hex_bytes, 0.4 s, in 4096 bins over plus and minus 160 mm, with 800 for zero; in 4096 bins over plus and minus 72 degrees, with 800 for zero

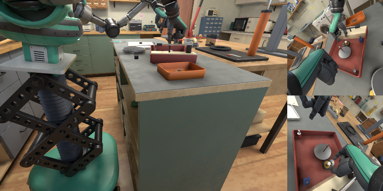R 158 107 819, -9 100 2, 74 5 67, 14, tips 15 26 124, 15 67 125, 7 43 74, -10 41 66, -22 39 59. L 114 61 1000, -1 100 -1, -68 0 74, 0, tips 21 -44 80, 17 -48 124, 6 -43 75, -10 -40 67, -23 -39 60. Base. Camera 1057, 1 47 88, 100 -1 0

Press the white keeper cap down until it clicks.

5486716697E57D9802DBA8008008008008008008008008008008008008008008009AE4FE84F8408017FFFFF800800800800800800800800800800800800800800800800800800
